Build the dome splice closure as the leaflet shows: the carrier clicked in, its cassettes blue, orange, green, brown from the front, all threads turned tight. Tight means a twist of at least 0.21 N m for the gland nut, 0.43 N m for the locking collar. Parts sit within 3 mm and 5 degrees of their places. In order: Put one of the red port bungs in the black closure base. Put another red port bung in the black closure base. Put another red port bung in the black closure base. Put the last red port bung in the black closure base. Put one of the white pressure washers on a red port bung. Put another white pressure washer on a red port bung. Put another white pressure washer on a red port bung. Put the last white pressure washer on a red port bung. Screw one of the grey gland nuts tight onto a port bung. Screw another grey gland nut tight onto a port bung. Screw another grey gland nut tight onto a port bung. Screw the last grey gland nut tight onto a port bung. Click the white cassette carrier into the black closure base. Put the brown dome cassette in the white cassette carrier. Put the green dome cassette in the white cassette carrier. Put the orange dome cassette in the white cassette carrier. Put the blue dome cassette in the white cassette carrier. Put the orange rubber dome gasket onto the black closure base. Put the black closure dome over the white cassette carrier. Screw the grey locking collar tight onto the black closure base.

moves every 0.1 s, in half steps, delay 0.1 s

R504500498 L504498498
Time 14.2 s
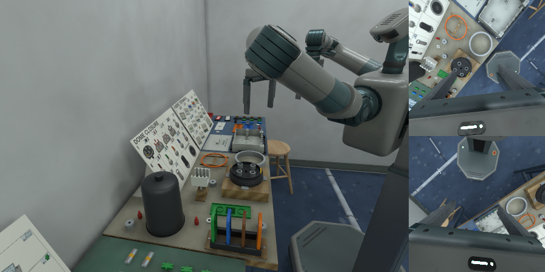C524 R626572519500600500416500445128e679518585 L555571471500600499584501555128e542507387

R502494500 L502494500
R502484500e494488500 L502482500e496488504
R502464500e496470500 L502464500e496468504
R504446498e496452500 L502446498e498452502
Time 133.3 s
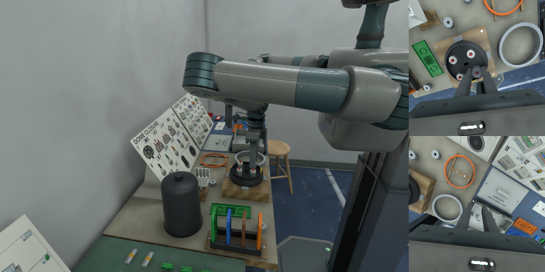C524 R528610523500600500488500599030e588536582 L547625448500600499546500589029e500519390

L500502498500638500500
L500502498500640500500
L500502498500640500500e505480510
L500502498500640500500
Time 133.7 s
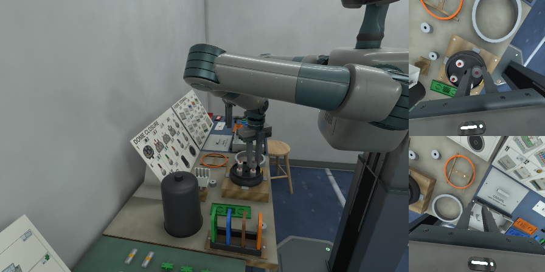C524 R528610523500600500488500599030e588536582 L547625448500600499598500519029e502515392

L500502498500632500500
L500502498500594500500
L500502498500552500500
hold
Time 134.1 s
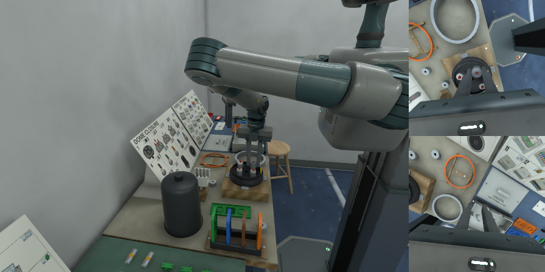C524 R528610523500600500488500599030e588536582 L547625448499600500590500456029e502512393

hold
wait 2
L502498498
hold
hold
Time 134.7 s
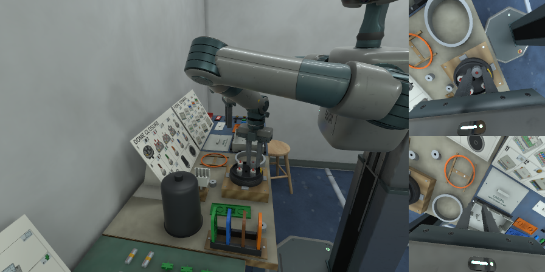C524 R528610523500600500488500599030e588536582 L547625448499600500586500449029e502512393

hold
L500500498500498500510
L500500498500488500509
L500500498500452500500
L502500498500412500500
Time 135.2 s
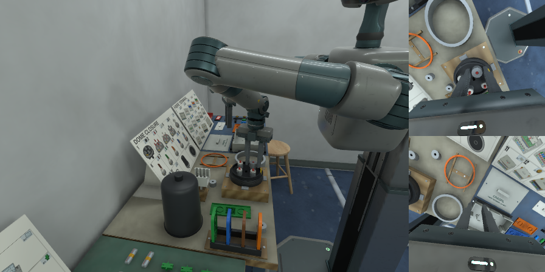C524 R528610523500600500488500599030e588536582 L547625448499600500587501450038e502512393

L502500498500384500500e491520487
L502500498500372500500
L502498496500368500500e493520487
L502498496500368500500
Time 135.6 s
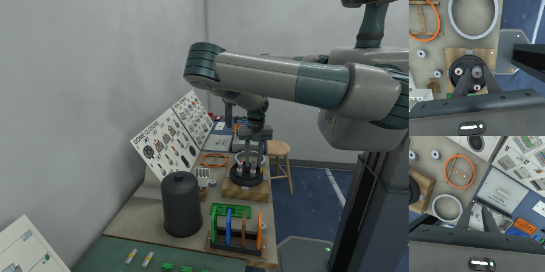C524 R528610523500600500488500599030e588536582 L547626448500600500600500505038e501515392

L502498498500368500500e493520487
L502500498500368500500
L502500498500368500500
L502498498502368500500e493522483
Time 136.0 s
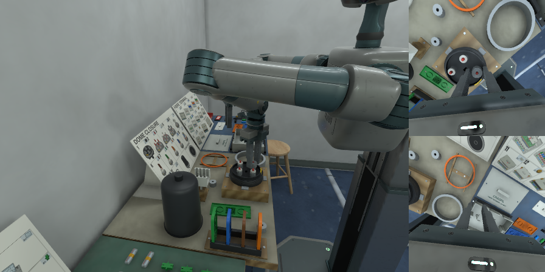C524 R528609523500600500488500599030e588536582 L547625448500600499561501579038e500520390

L502498498502368500500
L500498498500368500500
L502498498500366500500e495524488
L502498498500366500500
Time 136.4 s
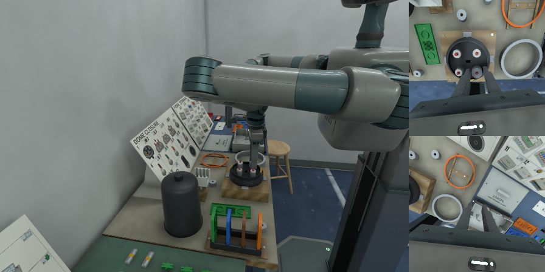C524 R528610523500600500488500599030e588536582 L547625448501600500499500600038e499523388

L502498498500368500500
L502498498500368500500e497524490
L500498498500368502500
L502500496500368502500
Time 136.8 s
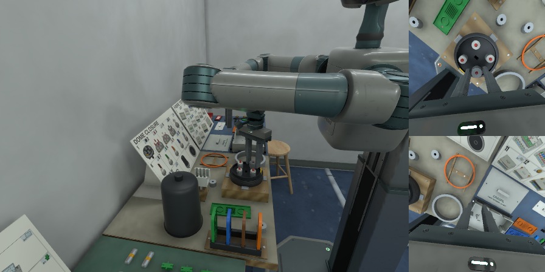C524 R528610523500600500488500599030e589536582 L547625448501600500429501571038e499527386

L502500496500368500500e497528488
L502498498502368500500
L500498498502368500500
L502498498500368500500e499526492
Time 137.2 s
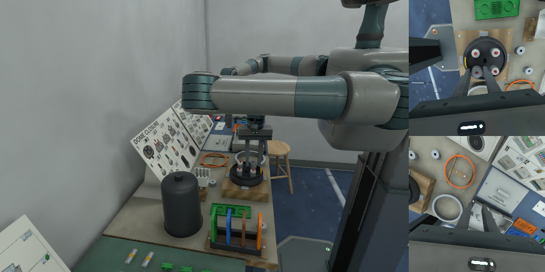C524 R528610523500600500488500599030e589536582 L547625448501600500400501502038e498531384

L502498498500368500500
L502500498500374500500
L500500498500410502500
L500498498500452502500
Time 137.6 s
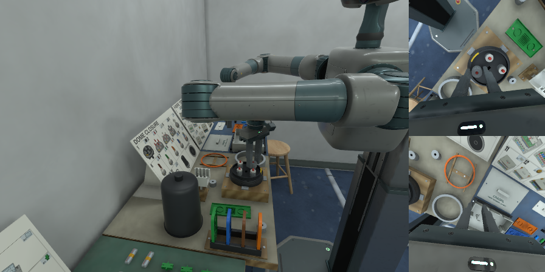C524 R528610523500600500488500599030e589536582 L547625448500600501432501427038e498537383

L502498498500484500500
L502498498
hold
hold
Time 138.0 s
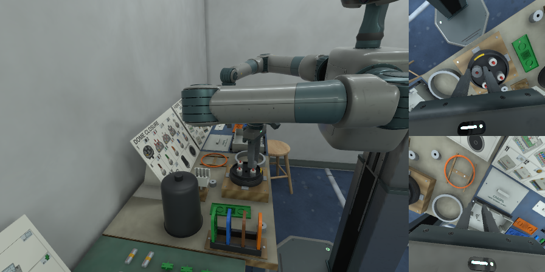C524 R528610523500600500488500599030e589536582 L547625448500600500442500418038e498537383

hold
L502498498500502500481
L502498498500512502500
L502498498500546502500e498484502
L500500496500586500500
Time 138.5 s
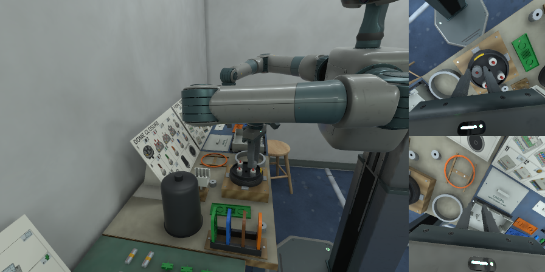C524 R528610523500600500488500599030e589536582 L547625448500600500439500420038e498537383

L500500498500616500500e500472504
L502500498500628500500
L502498498500632500500
L502498498500632500500e501470508
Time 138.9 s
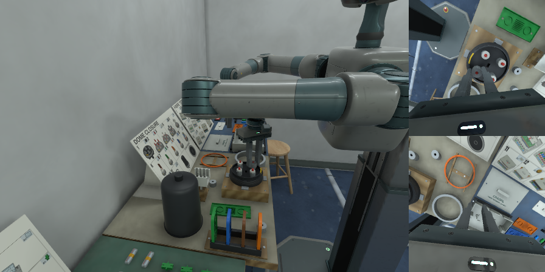C524 R528609523500600500488500599030e588536582 L547625448500600500404500472029e498533384

L502498498500634500500
L502498498500634500500
L502498498500632500500
L502498498500632500500e503476508
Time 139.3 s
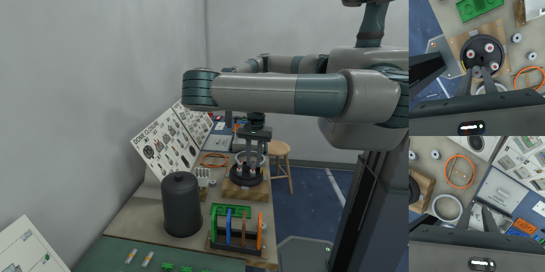C524 R528610523500600500488500599030e588536582 L547625448500600500417500556029e499528386

L500498498500632500500
L500498498500632500500e505474510
L500498498500632500500
L500498498500632500500
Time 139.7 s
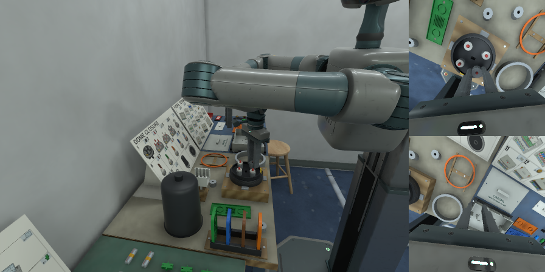C524 R528609523500600500488500599030e589536582 L547626448500600500479500598029e499524388

L502498498500634500500e503476508
L502498498500634500500
L502498498500634500500
L502498498500632500500e505476510
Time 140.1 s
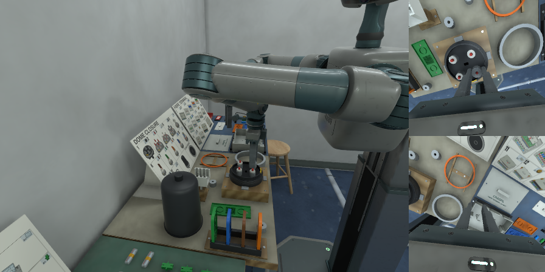C524 R528610523500600500488500599030e588536582 L547626448500600500545500590029e500521389

L502498498500632500500
L502498498500632500500
L502498498500632500500e509478515
L502498498500632500500
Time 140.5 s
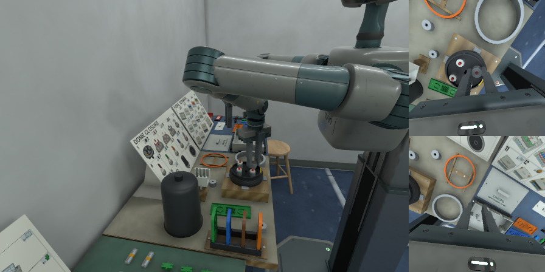C524 R528610523500600500488500599030e588536582 L547626448500600500594500534029e501517391

L502498498500632500500
L502498498500626500500
L502498498500590500500
L502498498500550500500
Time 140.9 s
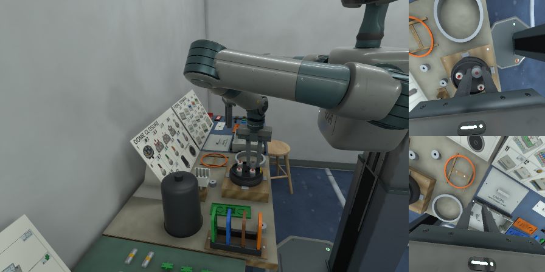C524 R528610523500600500488500599030e588536582 L547626448500600500592500461029e502514392

hold
hold
hold
hold
L502498498500498500510
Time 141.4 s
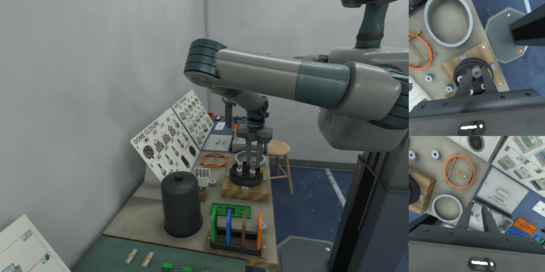C524 R528610523500600500488500599030e589536582 L547626448500600500586500449029e502513393

L502498498500488500509
L502498498500452502500e500502502
L500498496500412502500
L500498496500382500500
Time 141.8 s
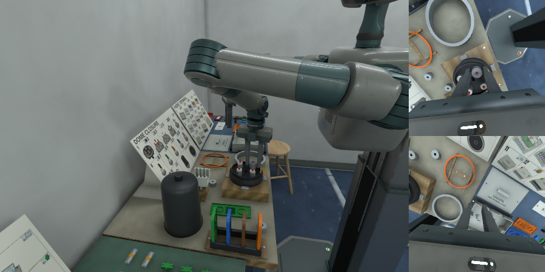C524 R528610523500600500488500599030e589536582 L547626449500600500589500455038e502513393

L502498496500370500500e493520487
L502500498500368500500
L502498498500366500500
L502498498500366500500e493522487
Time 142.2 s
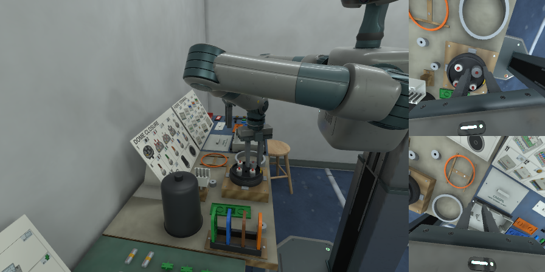C524 R528610523500600500488500599030e588536582 L547626448500600499594500533038e501517391

L502498498500366500500
L502500496500366500500
L502500498502366500500e495522488
L502498498502366500500
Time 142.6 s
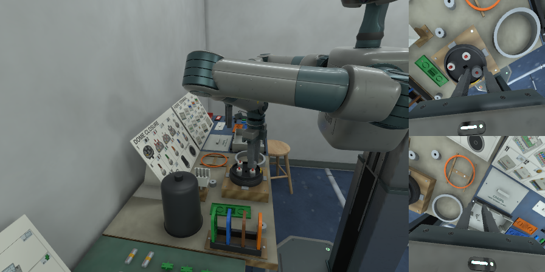C524 R528610523500600500488500599030e588536582 L547625448500600499552501585038e500520390

L500498498500368500500
L500498498500368500500
L500498498500368500500e495524488
L502498498500366500500
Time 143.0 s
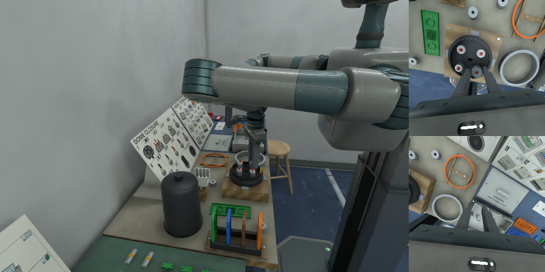C524 R528610523500600500488500599030e588536582 L547625448501600500478501598038e499524387

L502498498500366500500
L502498498500366500500e497522490
L502500498500366500500
L500498498500366502500
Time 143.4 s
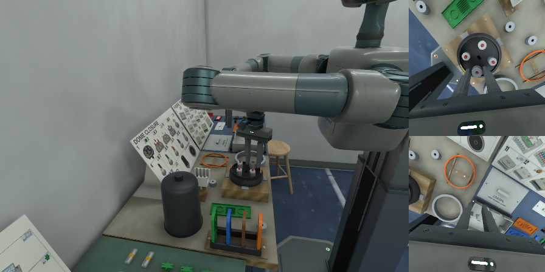C524 R528610523500600500488500599030e588536582 L547625448501600500416501554038e499528386

L502498498500366502500
L502498498500368502500e497530490
L502500498500368500500
L502500498502368500500e499524490
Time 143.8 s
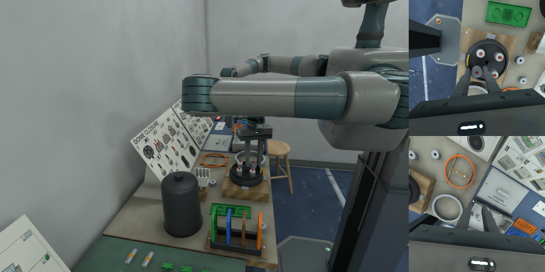C524 R528610523500600500488500599030e588536582 L547625448500600500402500480038e498532384

L502498498502374500500
L500498498500408502500
hold
hold
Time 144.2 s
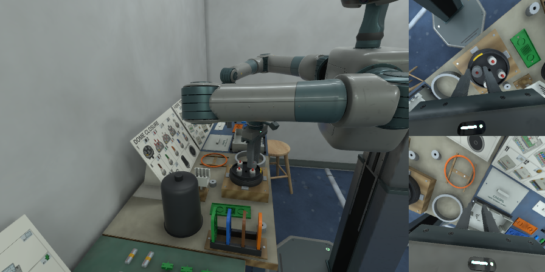C524 R528610523500600500488500599030e589536582 L547625448500600500442500418038e498537383

hold
L502498496
hold
L502498496500502500481
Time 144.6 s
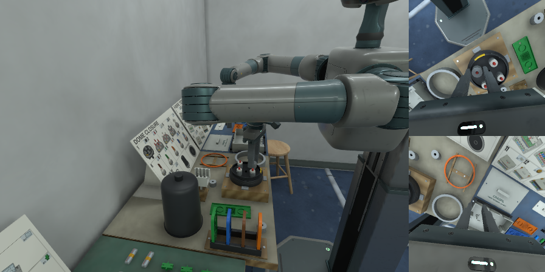C524 R528610523500600500488500599030e589536582 L547625448500600500445500416038e498537383

hold
L502498498500526500500
L502498498500568500500
L502498498500606500500e500480504
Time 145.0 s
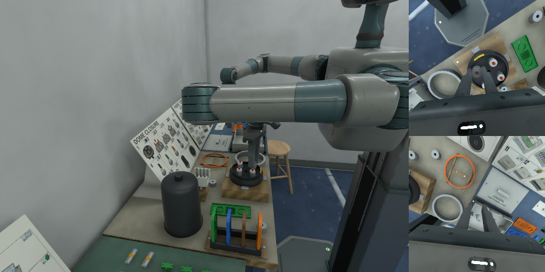C524 R528610523500600500488500599030e588536582 L547625448500600500439500420029e498536383

L502500498500626500500
L502500498500632500500e501470508
L502500498500634500500
L502500498500634500500
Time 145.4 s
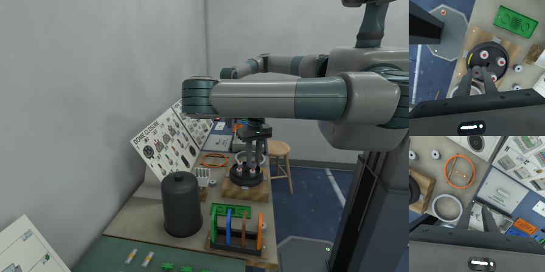C524 R528610523500600500488500599030e588536582 L547625448500600500402500479029e498533384

L502500498500634500500e503470510
L502500498500634500500
L502500498500634500500
L502500498500634500500
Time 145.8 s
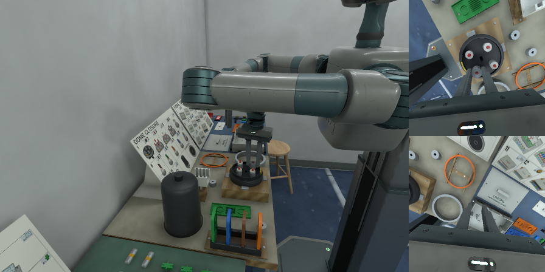C524 R528610523500600500488500599030e588536582 L547625448500600500421500562029e499527386

L502500498500634500500
L502500498500634500500e503476508
L502500498500634500500
L502500498498634500500
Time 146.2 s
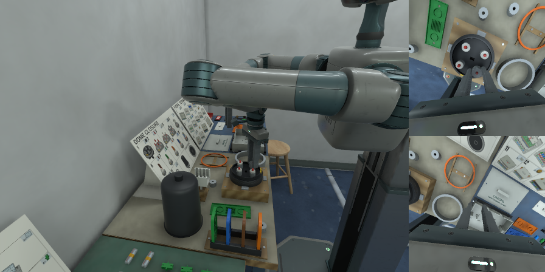C524 R528610523500600500488500599030e589536582 L547625448500600500478500597029e499524387

L502500498500634500500e505478510
L502500496500634500500
L502500496500632500500
L502500496500632500500e505480510
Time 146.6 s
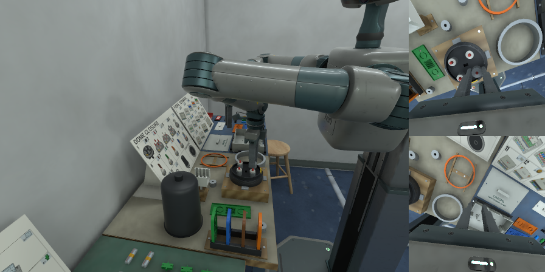C524 R528610523500600500488500599030e588536582 L547625448500600500552500585029e500520389

L502500496500634502500
L502500498500634502500
L502500498500634502500
L500500498500634502500e507480513
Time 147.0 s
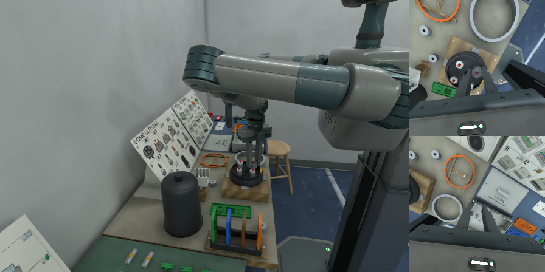C524 R528610523500600500488500599030e588536582 L547625448500600500597500525029e501516391

L500500498500634502500
L500500498500610502500
L500500498500570502500
hold
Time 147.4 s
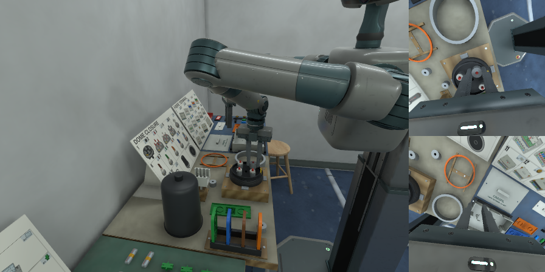C524 R528610523500600500488500599030e588536582 L547626448500600500588500452029e502513393

hold
hold
hold
L500498498500496500510
L500498498500488500509
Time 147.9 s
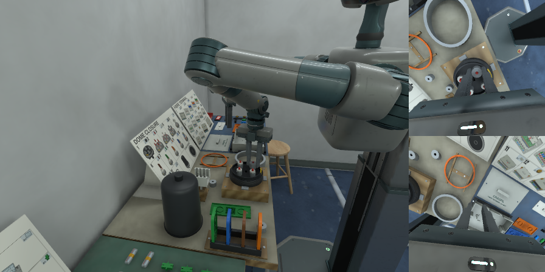C524 R528610523500600500488500599030e588536582 L547626448500600499585500448029e502513393

L500498498502452500500
L502498498502412502500e496510496
L502498498500380502500
L502498496500368500500
